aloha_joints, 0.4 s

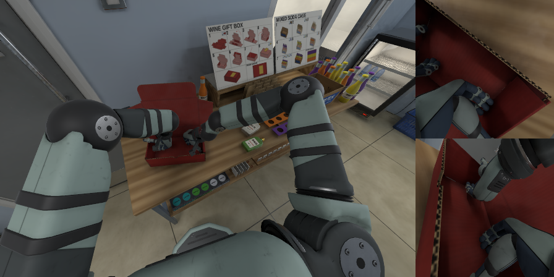R joints 114 24 48 107 28 17 -43, 526 -51 814, 4 3 -100, 85 52 5, 60, tips 4 -23 97, 15 53 104, 4 46 104, -10 46 102. L joints 123 -16 26 80 40 -28 -95, 546 108 832, 26 79 -56, -8 59 80, 57, tips -2 23 95, 19 -46 105, 3 -46 106, -11 -46 102. Torso joints 640. Base. Camera 124 -22 1367, 59 -17 -79, -28 -96 0
[2.147, -0.283, 0.454, 1.404, 0.699, -0.495, -1.652, 0.71, -0.002, 0.023, 0.095, 0.019, -0.046, 0.105, 0.003, -0.046, 0.106, -0.011, -0.046, 0.102, 1.992, 0.410, 0.845, 1.866, 0.481, 0.299, -0.752, 0.74, 0.004, -0.023, 0.097, 0.015, 0.053, 0.104, 0.004, 0.046, 0.104, -0.010, 0.046, 0.102, 0.640, 0.000, 0.000, 0.000]

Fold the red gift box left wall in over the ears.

[2.143, -0.287, 0.432, 1.394, 0.708, -0.500, -1.662, 0.68, -0.002, 0.024, 0.094, 0.018, -0.046, 0.105, 0.004, -0.041, 0.102, -0.011, -0.046, 0.102, 1.968, 0.411, 0.825, 1.858, 0.480, 0.288, -0.766, 0.77, 0.005, -0.026, 0.095, 0.014, 0.052, 0.105, 0.004, 0.046, 0.106, -0.011, 0.047, 0.102, 0.639, 0.000, 0.000, 0.000]
